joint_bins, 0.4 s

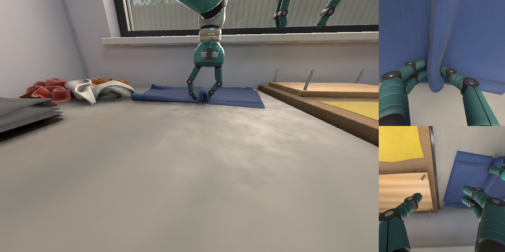R joints 122 87 -69 89 101 -103 -43, 543 -361 1014, 10 -2 -100, 25 97 1, 79, tips 0 -49 146, 12 48 147, -12 48 147. L joints 126 -2 -86 15 -77 88 -61, 593 -134 820, 0 0 -100, -25 -97 0, 25, tips 0 4 146, 12 -39 146, -12 -36 146. Torso joints 358. Base. Head -9 26. Camera 182 -14 911, 89 -14 -44, -15 -99 0

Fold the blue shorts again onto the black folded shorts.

128 128 128 128 128 128 128 161 128 128 128 128 128 128 128 128 128 128 128 128 128 128 128 128 0 128 106 112 128 153 122 128 151 121 128 128 128 128 128 128
